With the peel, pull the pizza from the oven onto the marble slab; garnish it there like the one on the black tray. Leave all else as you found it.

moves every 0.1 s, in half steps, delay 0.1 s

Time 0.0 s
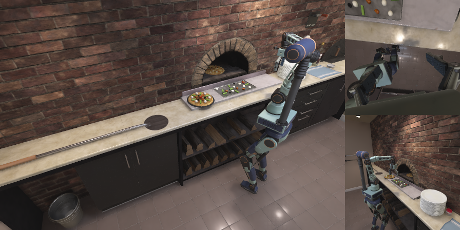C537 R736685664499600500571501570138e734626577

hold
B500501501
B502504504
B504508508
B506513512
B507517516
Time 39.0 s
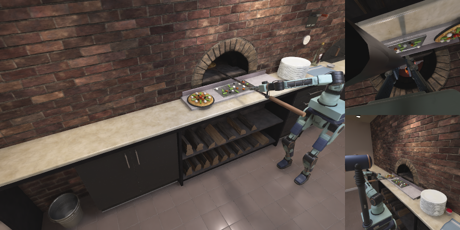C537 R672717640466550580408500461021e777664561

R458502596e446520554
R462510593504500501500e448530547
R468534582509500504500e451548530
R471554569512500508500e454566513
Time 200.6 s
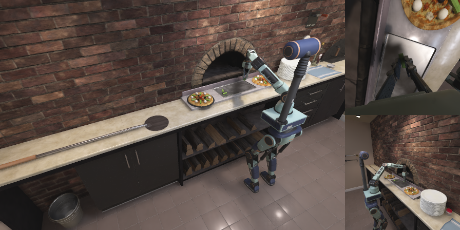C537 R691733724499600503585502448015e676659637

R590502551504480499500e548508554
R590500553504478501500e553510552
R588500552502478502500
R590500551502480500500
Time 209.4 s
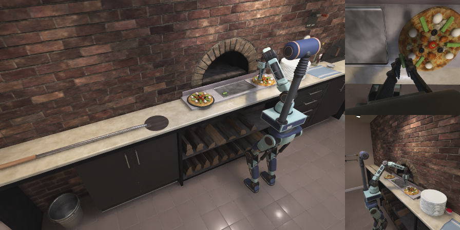C537 R730733718499600500575501566015e698646640

R601502526500480500500
R599506527502480500500
R593526524502482498500
R580544521502486498500
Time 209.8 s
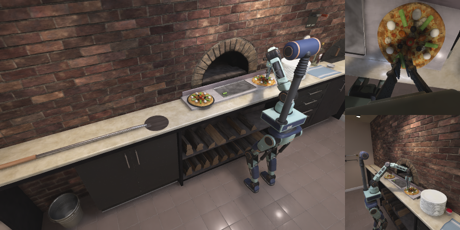C537 R752734723499600500564500577015e710650650

R549552512500492500500
R522548506e504522522
R504528501
R498512500502500498506
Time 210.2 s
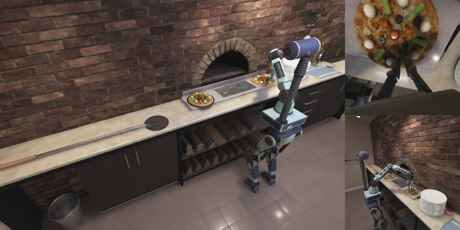C537 R761745725499600499560501580015e713655655

hold
hold
hold
hold
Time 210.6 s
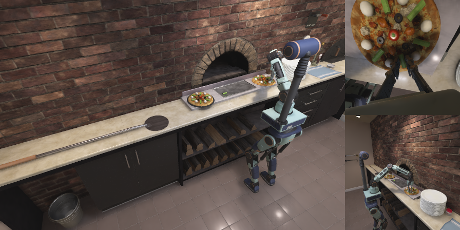C537 R761745725500600500560500580021e713655655

hold
R498480498
R489458496500498500507
R465446487500492500500
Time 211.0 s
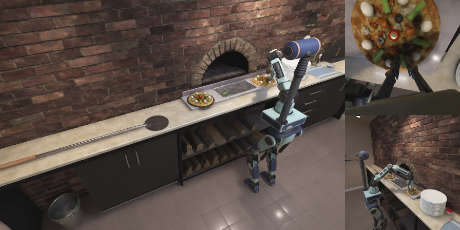C537 R761742725500600500560500580021e713653653

R436448478500486500500
R412464469500482500500
R399484463498480500500e454466444
R397496464498480500500e454474446
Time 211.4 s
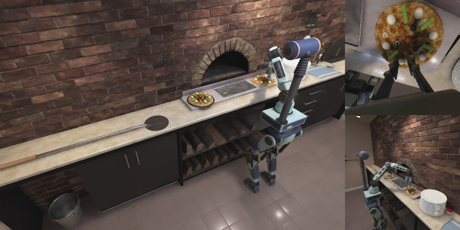C537 R746733720500600501550499586028e705645641

R397500464498480500500e460476445
R396500462498478500500e468476445
R396500462500476500500e473478446
R394500462500476502500e476482450
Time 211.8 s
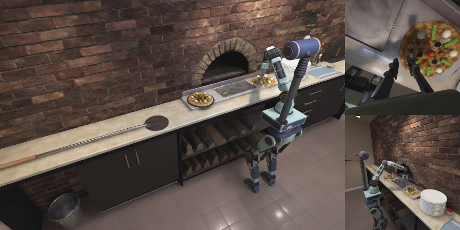C537 R723733712500600500536500593028e697639629

R394500462498478502500
R397500464498476500500
R397500464500476500500
R395500464500476500500
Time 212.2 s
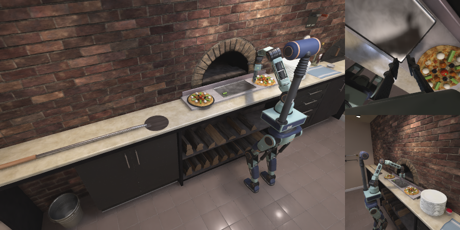C537 R700733704500600500518500598028e693636619

R397500464498476500500e478498470
R396500462498476502500e476502472
R396500462498476502500e476502474
R397500464500476500500
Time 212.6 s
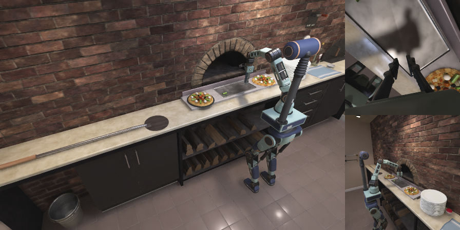C537 R677733696500600500500500600028e688636613

R395500464500476500500
R394502462498478500500
R396500462498478502500
R396500462500478502500e467518486
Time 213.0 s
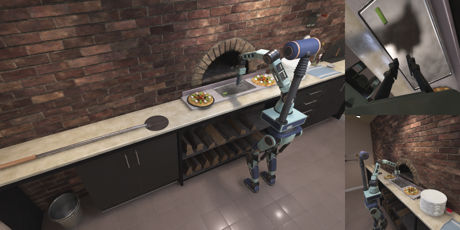C537 R654733688501600500483500598028e683638610

R397502464500480502500e462522485
R399508463500480502500
R405516466500482500500
R432528475500486500500
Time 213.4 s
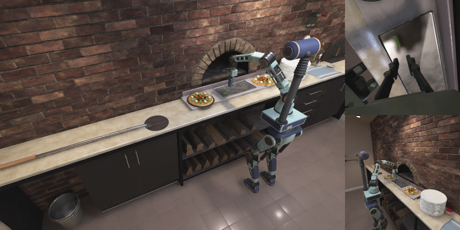C537 R632734680500600500468500595028e674644607

R460536486498490502500
R485524497
R498508500
hold
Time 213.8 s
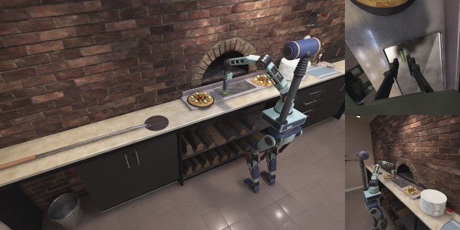C537 R624740678500600499462501592028e671646608

hold
R500516500500498500500
R498534498
R498540498500498500500
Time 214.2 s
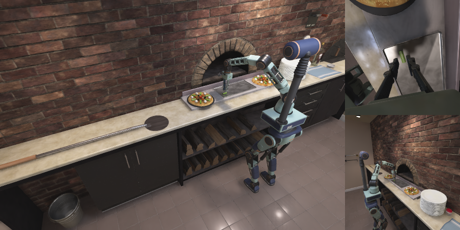C537 R624742678500600499461500592028e671647609

R500534500
R502520500e491506496
R500508500502500500485
hold
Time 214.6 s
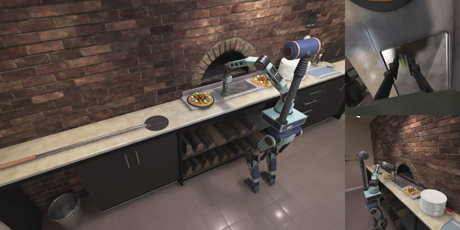C537 R624748678500600500461500592028e669649608

R500502500500500500500
hold
hold
hold
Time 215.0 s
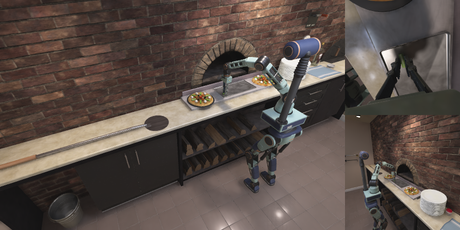C537 R623748677500600500460500592015e669649608

hold
R502482502
R507458505
R525436513
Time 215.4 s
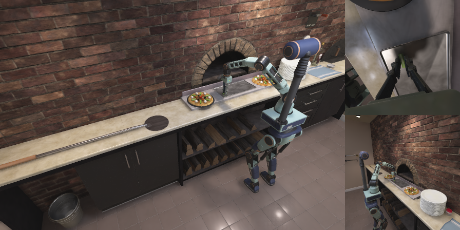C537 R624746678500600500460500592015e670647608

R548430525
R573450538
R591474547e536478515
R598492550e532484518
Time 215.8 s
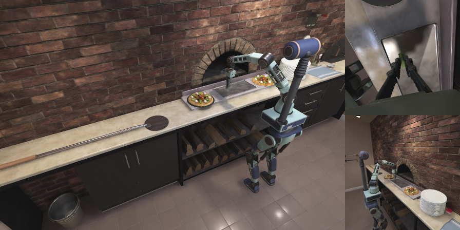C537 R636734684500600500461500592015e679641610

R600498551e531488522
R601500553e530492527
R598500551e526494527
R598500550e524496530
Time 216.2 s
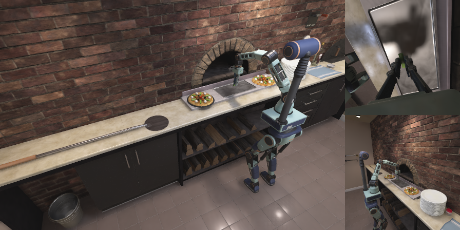C537 R658733695499600500460500592015e685639616

R600500549e525498532
R602500551e525502534
R600500551e524506538
R598500550e522508540
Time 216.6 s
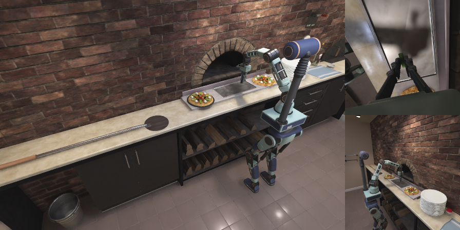C537 R680733706499600500460500592015e691639623

R598500550
R598500551
R598500551500500500500
R600502551
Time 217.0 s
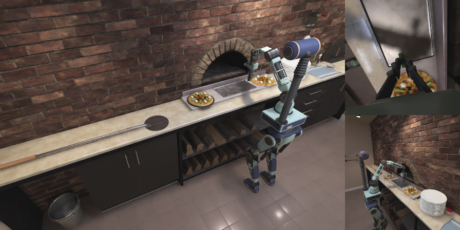C537 R702733716500600500460500592015e697642633

R598506551e527526552
R591524547e523532554
R577542539
R552552526
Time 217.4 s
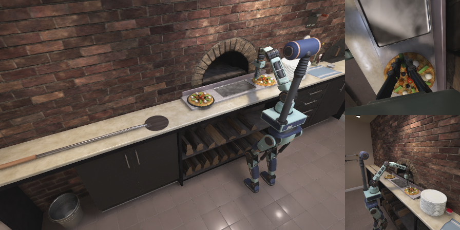C537 R723737727500600499460500592015e704648645

R523550512
R505532503
R500512500502500500506
hold
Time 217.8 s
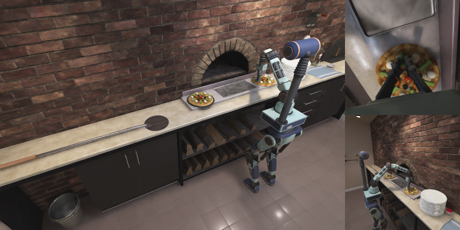C537 R728745729500600500460500592015e705651648

hold
hold
hold
hold
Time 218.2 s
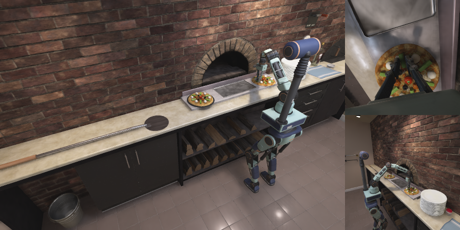C537 R728745729500600500460499592021e705651648

R500482500
R500460500500500500539
R505432495
R512412487e508476478
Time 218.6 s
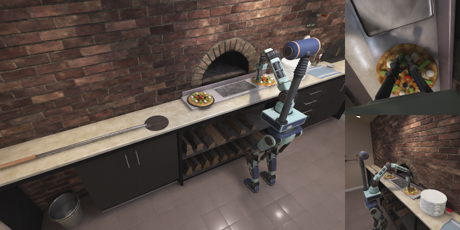C537 R728739729500600500460500592028e706648646

R527408472
R540414457
R552430445
R559444439498500498500
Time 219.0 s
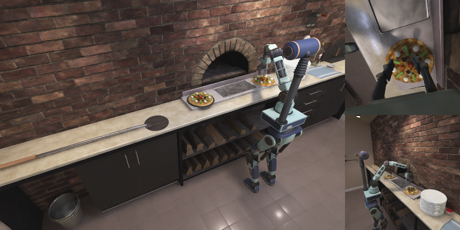C537 R735720722500600501460499592060e710639636

R556456442
R547464452
R532476465
R522484477
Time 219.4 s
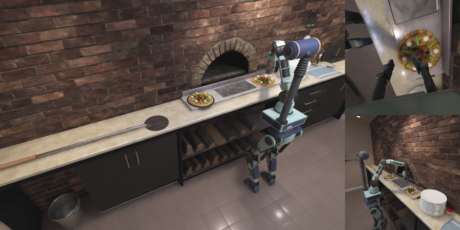C537 R746711710500600501460499592060e715633627

R510492490
R504498497
hold
hold
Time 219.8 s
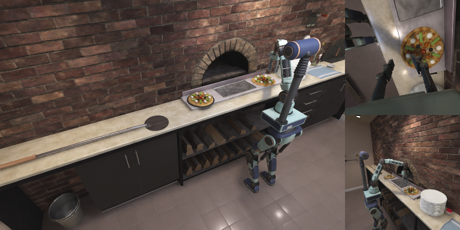C537 R748710708500600500460500592060e716632626

hold
hold
hold
hold
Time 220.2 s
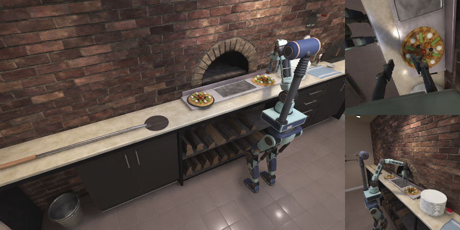C537 R747710708500600500460500592060e716633626

hold
hold
hold
hold
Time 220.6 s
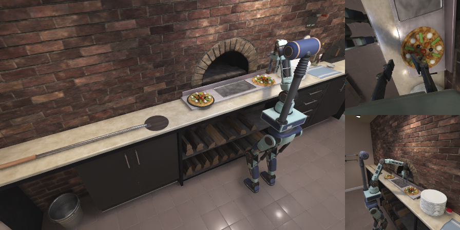C537 R747710708500600500460500592060e716633626

hold
hold
hold
hold
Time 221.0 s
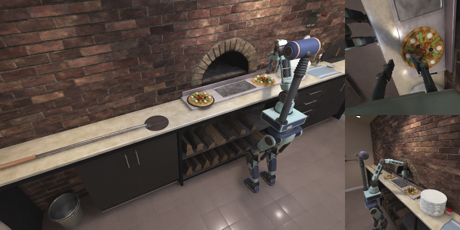C537 R747710708500600500460500592060e716633626

hold
hold
hold
hold
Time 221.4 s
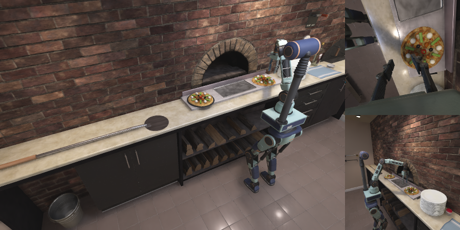C537 R747710708500600500460500592060e716633626

done
